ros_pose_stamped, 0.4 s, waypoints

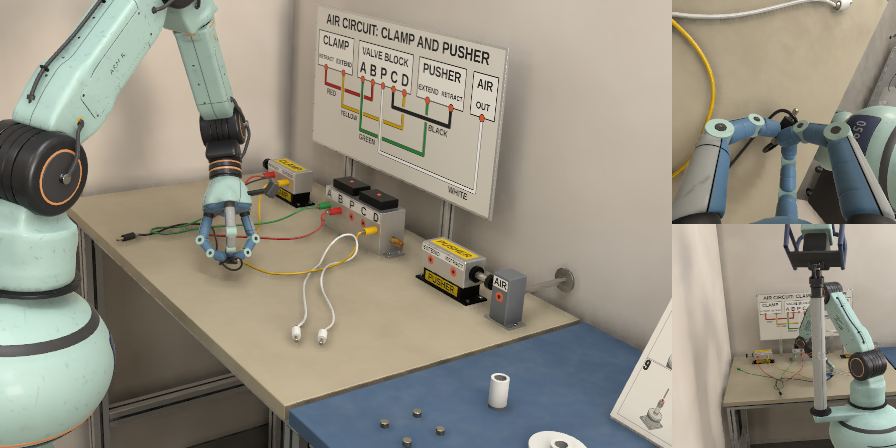R 337 86 44, -21 -53 -82, -96 -6 28, 2, tips 0 -13 135, 0 0 127, -7 11 134. Base. Camera -372 -1275 671, 53 78 -34, 83 -55 4
pose: {position: {x: 0.3372, y: 0.0858, z: 0.0440}, orientation: {x: 0.721, y: -0.625, z: 0.099, w: 0.282}}
gripper: {position: 0.0015}
thumb: {thumb_x: 0.0000, thumb_y: -0.0131, thumb_z: 0.1349}
index: {index_x: 0.0003, index_y: 0.0003, index_z: 0.1271}
middle: {middle_x: -0.0068, middle_y: 0.0108, middle_z: 0.1339}
base: {forward: 0.0000, left: 0.0000, turn_left: 0.000}

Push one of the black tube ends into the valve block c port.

pose: {position: {x: 0.3351, y: 0.0813, z: 0.0383}, orientation: {x: 0.776, y: -0.550, z: 0.131, w: 0.279}}
gripper: {position: 0.0000}
thumb: {thumb_x: 0.0000, thumb_y: -0.0050, thumb_z: 0.1296}
index: {index_x: 0.0011, index_y: 0.0003, index_z: 0.1287}
middle: {middle_x: -0.0013, middle_y: 0.0006, middle_z: 0.1275}
